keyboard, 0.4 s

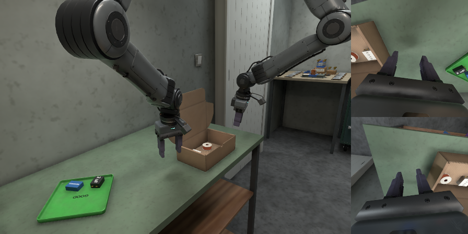R 279 380 986, -13 98 12, -44 6 -90, 34. L -42 373 711, -6 99 13, -90 0 -44, 56. Base. Camera 483, -2 32 95, 100 6 0

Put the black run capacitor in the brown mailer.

L> a88 f4 s24 e11
